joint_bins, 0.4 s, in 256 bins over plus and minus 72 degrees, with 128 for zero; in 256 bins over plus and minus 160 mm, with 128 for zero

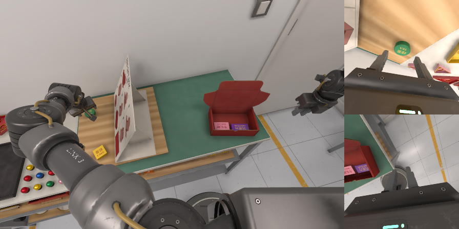R joints 99 41 -111 115 -71 -7 -15, 488 -278 161, 11 0 -99, -2 -100 0, 24. L joints 81 60 -116 53 -37 0 127, 582 715 74, 37 26 -89, -58 82 0, 70. Torso joints 816. Base. Camera 101 247 766, 54 3 -84, 0 -100 -3

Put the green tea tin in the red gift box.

128 128 128 128 128 128 128 56 113 113 129 97 137 143 125 155 128 128 128 128
